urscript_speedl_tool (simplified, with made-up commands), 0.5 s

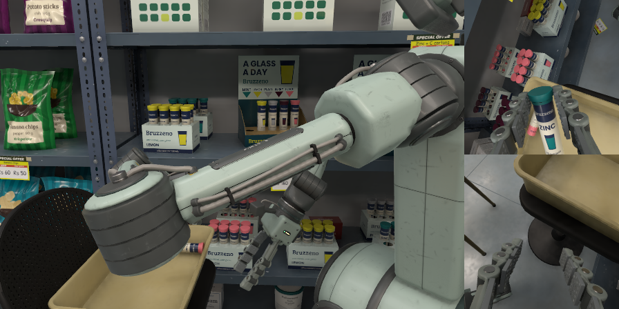R 27 462 688, -56 82 -12, -20 0 98, 55. L -104 362 799, 37 66 65, 43 49 -75, 33. Camera 1028, 0 26 96, 100 0 0

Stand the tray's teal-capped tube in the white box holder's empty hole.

right: speedl(in_tool([0.000, 0.000, 0.000, 0.00, 0.00, 0.00]), a=5)
right: rq_move(134)
left: speedl(in_tool([0.082, -0.053, -0.057, 0.43, 0.53, -0.20]), a=5)
left: rq_move(205)
